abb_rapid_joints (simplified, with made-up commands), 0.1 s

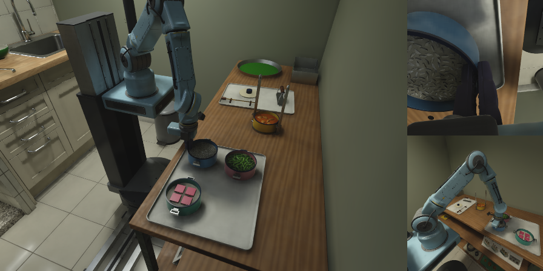R joints 30 44 -9 114 8 28 30, 435 -280 71, -1 0 -100, -100 -5 1, 3. Torso joints 588. Camera 725 -915 659, -27 74 -61, 94 34 0
MoveAbsJ [29.9,44.0,-9.0,113.6,7.8,27.6,30.3], v10, fine, tool0;
g_MoveTo 3.5;
Set_torso [588.2];

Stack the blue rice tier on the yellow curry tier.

MoveAbsJ [26.5,39.5,-9.6,113.5,4.9,32.2,29.3], v300, fine, tool0;
g_MoveTo 0.0;
